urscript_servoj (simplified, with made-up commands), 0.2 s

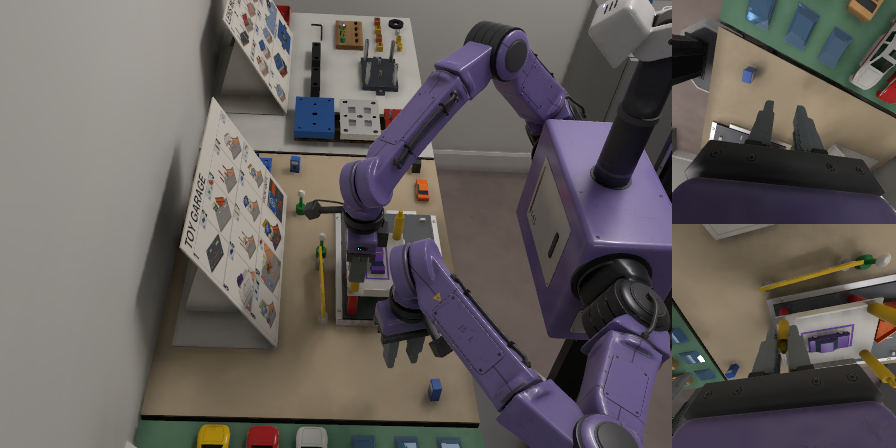R joints 144 -13 40 82 5 -74 -113, 470 62 126, 0 0 -100, 1 -100 0, 16. L joints 111 69 83 126 -37 -118 23, 399 241 123, 0 0 -100, 96 28 0, 30. Torso joints 633. Base. Camera 549 908 1058, -3 -72 -69, -100 -1 6
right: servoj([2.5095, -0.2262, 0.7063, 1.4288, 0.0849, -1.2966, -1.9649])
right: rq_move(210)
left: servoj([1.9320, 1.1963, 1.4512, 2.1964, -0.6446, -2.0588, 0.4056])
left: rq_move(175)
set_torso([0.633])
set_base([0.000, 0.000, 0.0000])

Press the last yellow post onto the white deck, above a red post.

right: servoj([2.4889, -0.2355, 0.6982, 1.4268, 0.0719, -1.2730, -1.9723])
right: rq_move(255)
left: servoj([1.9284, 1.1935, 1.4504, 2.1895, -0.6472, -2.0571, 0.4006])
set_base([0.000, 0.000, -0.0004])
